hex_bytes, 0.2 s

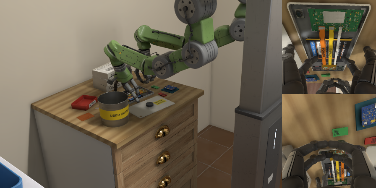R -15 700 1684, 0 100 0, 57 0 -82, 0, tips 19 -8 130, 18 5 130, -18 16 130, -18 -16 130. L -100 715 1581, 20 96 19, -64 -1 77, 126, tips 19 90 138, 18 -90 139, -18 -37 147, -18 44 148. Base. Camera 1628, -2 41 91, 100 6 0

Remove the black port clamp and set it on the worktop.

8E05FF7FB8027FD989FFF800800800800800800800800800800800800800800800800800800000800800800800800800800800800800800800800800800
